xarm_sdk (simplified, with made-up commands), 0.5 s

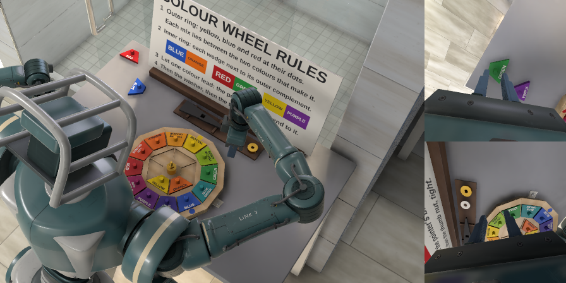R 458 -144 112, -4 8 -100, -93 -36 0, 38. L 267 362 47, 0 1 -100, 33 -94 -1, 27. Base. Camera -296 -528 1401, 47 28 -83, 56 -83 4
right.set_servo_cartesian([458.3, -143.8, 111.6, 179.7, 5.1, -68.6])
right.set_gripper_position(290)
left.set_servo_cartesian([266.6, 361.6, 47.3, -179.7, -0.2, 19.4])
left.set_gripper_position(206)
base.move(0.0, 0.0, 0.0)

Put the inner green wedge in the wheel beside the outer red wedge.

right.set_servo_cartesian([540.6, -208.5, 68.6, 179.7, 0.1, -89.6])
left.set_servo_cartesian([266.7, 362.0, 47.3, -179.6, -0.2, 19.4])
base.move(-0.1, 0.0, 0.0)
